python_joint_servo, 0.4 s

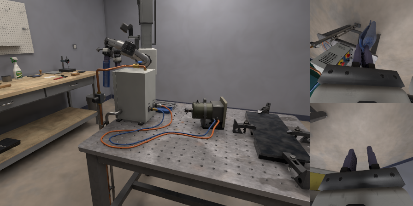R joints 104 38 -87 137 -74 90 66, 320 -114 173, 0 0 -100, 55 -83 0, 30. L joints 131 61 -105 126 100 -107 29, 399 323 280, 19 32 -93, -48 -79 -37, 6. Torso joints 282. Base. Camera 242 2071 443, -15 -94 -31, -99 16 0
right.servo_j([1.813, 0.668, -1.510, 2.395, -1.287, 1.571, 1.150])
right.gripper.move(0.030)
left.servo_j([2.293, 1.061, -1.830, 2.206, 1.738, -1.869, 0.512])
left.gripper.move(0.006)
torso.move(0.282)
base.move(0.000, 0.000, 0.000)

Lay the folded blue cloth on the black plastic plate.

right.servo_j([1.813, 0.671, -1.510, 2.395, -1.287, 1.572, 1.147])
left.servo_j([2.293, 1.057, -1.830, 2.206, 1.737, -1.868, 0.513])
left.gripper.move(0.000)
base.move(-0.081, 0.047, -0.004)
